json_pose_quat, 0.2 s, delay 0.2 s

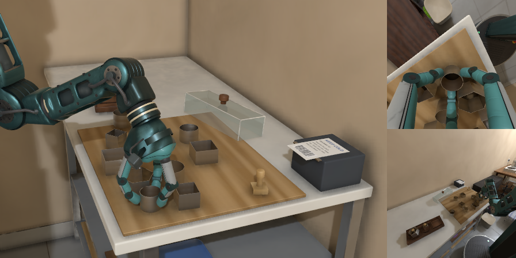R 91 -424 38, 0 0 -100, 32 95 0, 40, tips 0 -27 152, 25 15 152, -25 15 153. Camera -629 -808 541, 85 35 -40, 39 -92 2
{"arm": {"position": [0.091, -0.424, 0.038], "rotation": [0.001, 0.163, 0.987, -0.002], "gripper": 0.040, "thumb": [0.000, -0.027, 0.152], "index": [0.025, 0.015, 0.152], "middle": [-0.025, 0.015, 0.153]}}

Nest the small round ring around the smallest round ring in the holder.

{"arm": {"position": [0.091, -0.425, 0.055], "gripper": 0.025, "thumb": [0.000, -0.021, 0.150], "index": [0.018, 0.010, 0.149], "middle": [-0.016, 0.009, 0.149]}}
